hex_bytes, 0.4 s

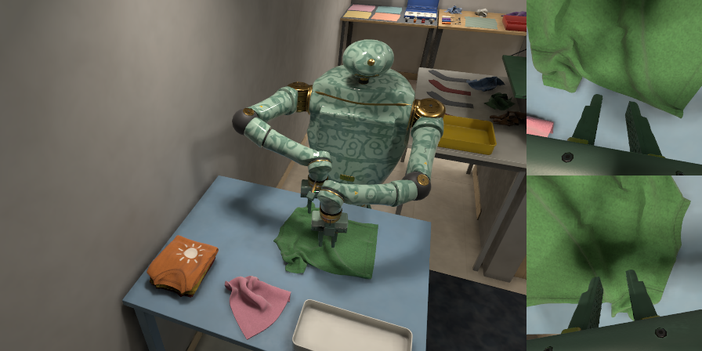R 175 950 1054, 0 100 0, -99 0 14, 29. L 196 952 894, 0 100 0, 99 0 -13, 30. Base. Camera 1072, -1 60 80, 100 2 0

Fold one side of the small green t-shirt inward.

8FB85B7C08017FE617BB77D18C47C38047FF61ABAA800800800
